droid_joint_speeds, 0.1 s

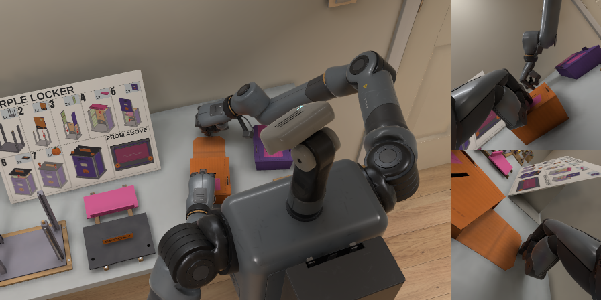R joints 79 40 -116 83 13 -3 64, 606 3 18, 24 0 -97, 35 93 9, 0, tips 23 44 81, 23 47 124, 6 44 75, -13 40 67. L joints -24 35 -38 116 -80 -18 96, 416 71 56, 59 -23 -77, -72 27 -64, 0, tips 23 -44 81, 24 -48 124, 6 -44 75, -13 -41 67. Torso joints 682. Camera -444 333 1526, 53 -19 -83, -35 -94 0

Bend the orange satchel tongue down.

[0.26, -0.26, -0.52, -0.55, 0.49, 1.00, 0.32, 1.00, 0.000, 0.000, 0.000, 0.000, 0.000, 0.000, 0.000, 0.000, 0.000, 0.000, 0.000, 0.000, 0.00, 0.00, 0.00, 0.00, 0.00, 0.00, 0.00, 1.00, 0.000, 0.000, 0.000, 0.000, 0.000, 0.000, 0.000, 0.000, 0.000, 0.000, 0.000, 0.000, 0.001]
